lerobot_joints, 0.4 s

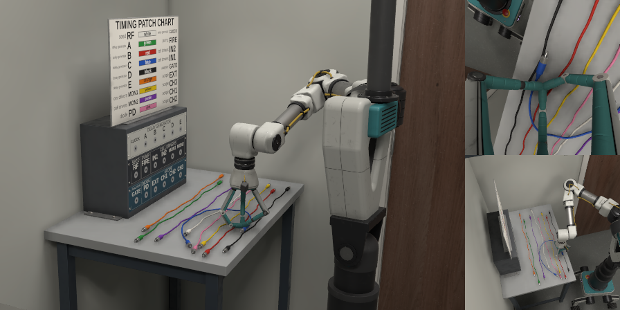R joints 92 50 -115 138 71 -73 89, 396 -146 -20, 0 1 -100, 100 2 0, 0, tips 0 -4 167, 4 3 168, -5 3 167. Torso joints 368. Base. Camera -414 1269 656, 50 -83 -26, -85 -52 2
{"j1.pos": 92.2, "j2.pos": 50.4, "j3.pos": -115.4, "j4.pos": 137.5, "j5.pos": 71.2, "j6.pos": -73.1, "j7.pos": 88.8, "grip.pos": 0, "thumb_x.pos": 0.0, "thumb_y.pos": -3.7, "thumb_z.pos": 167.4, "index_x.pos": 4.4, "index_y.pos": 3.2, "index_z.pos": 167.9, "middle_x.pos": -4.7, "middle_y.pos": 3.0, "middle_z.pos": 167.5, "t1.pos": 367.9, "forward.pos": 0.0, "left.pos": 0.0, "turn_left.pos": 0.0}

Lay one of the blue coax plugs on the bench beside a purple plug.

{"j1.pos": 93.8, "j2.pos": 50.8, "j3.pos": -114.2, "j4.pos": 138.6, "j5.pos": 73.5, "j6.pos": -74.2, "j7.pos": 88.8, "grip.pos": 5, "thumb_x.pos": 0.0, "thumb_y.pos": -14.7, "thumb_z.pos": 166.1, "index_x.pos": 12.4, "index_y.pos": 8.3, "index_z.pos": 166.8, "middle_x.pos": -11.7, "middle_y.pos": 8.1, "middle_z.pos": 166.4, "t1.pos": 367.9, "forward.pos": 0.0, "left.pos": 0.0, "turn_left.pos": 0.0}
